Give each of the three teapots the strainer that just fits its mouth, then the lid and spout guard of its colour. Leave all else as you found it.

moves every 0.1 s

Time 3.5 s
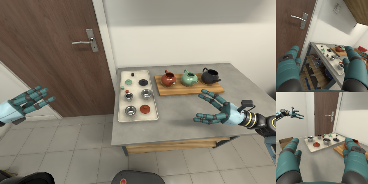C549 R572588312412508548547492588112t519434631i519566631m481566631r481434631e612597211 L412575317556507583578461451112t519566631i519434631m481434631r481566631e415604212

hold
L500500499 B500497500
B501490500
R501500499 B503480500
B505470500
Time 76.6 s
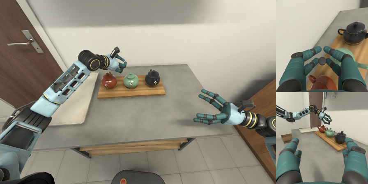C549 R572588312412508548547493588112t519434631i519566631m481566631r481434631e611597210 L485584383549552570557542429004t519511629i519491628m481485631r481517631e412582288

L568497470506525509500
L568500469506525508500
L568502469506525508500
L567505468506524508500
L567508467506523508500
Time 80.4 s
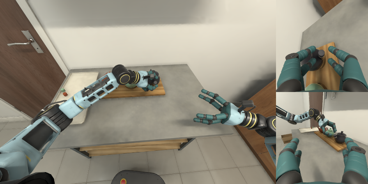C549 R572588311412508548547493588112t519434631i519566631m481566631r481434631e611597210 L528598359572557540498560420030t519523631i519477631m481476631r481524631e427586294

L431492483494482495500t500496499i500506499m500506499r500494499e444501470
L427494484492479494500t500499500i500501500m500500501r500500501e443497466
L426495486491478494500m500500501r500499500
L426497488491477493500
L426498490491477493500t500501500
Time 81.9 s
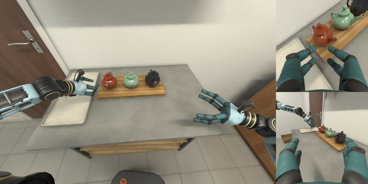C549 R572588312412508548547492588112t519434631i519566631m481566631r481434631e612597211 L440599352531564571581521446029t519522631i519478631m481477632r481522631e380552253

L428508503491477494500
L426509504491477494500
L426510506492477494500
L426512507492477494500
L427514509492478495500
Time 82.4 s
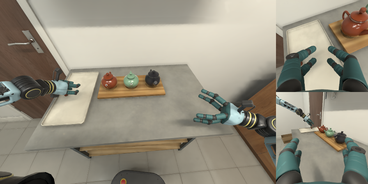C549 R572588312412508548547492588112t519434631i519566631m481566631r481434631e611597211 L414603354517569570594509468029t519522631i519478631m481477632r481522631e381535249

L431515510492480495500
L438517511493482496500
L450518510495486497500
L464517509496489498500
L479512506
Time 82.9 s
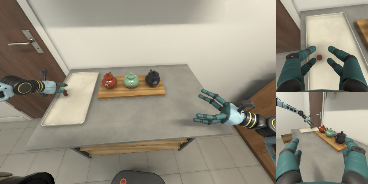C549 R573588312412508548547492588112t519434631i519566631m481566631r481434631e612597211 L390610359505575566600501492029t519522631i519478631m481477632r481522631e380542251

L490507503
hold
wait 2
L501500499500500500500
hold
L500493499
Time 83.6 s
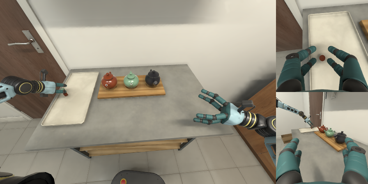C549 R572588312412508548547492588112t519434631i519566631m481566631r481434631e612597211 L388612360504576565600501493029t519522631i519478631m481477632r481522631e380545252

L500481499
L499465499
L500449499
L500439499
L501433499
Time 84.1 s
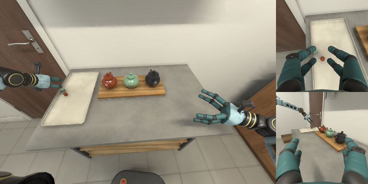C549 R572588312412508548547492588112t519434631i519566631m481566631r481434631e612597211 L388598360504575566600501494029t519522631i519478631m481477632r481522631e380537250

L501434499
L501438499
L500446499
L500456499e503489498
L500469498e502492499
